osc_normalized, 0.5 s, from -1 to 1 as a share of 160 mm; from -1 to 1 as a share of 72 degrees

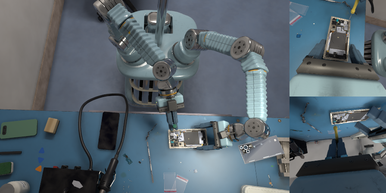R 574 38 100, 80 20 -56, -24 97 0, 8. L 601 156 23, 4 -74 -67, -100 -6 0, 77. Camera 754 -78 930, -34 0 -94, -3 100 1

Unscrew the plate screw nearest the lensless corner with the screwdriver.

[-0.002, 0.020, 0.010, -0.003, -0.009, -0.461, 1.00, 0.000, 0.004, 0.000, 0.000, 0.000, 0.000, -0.44]
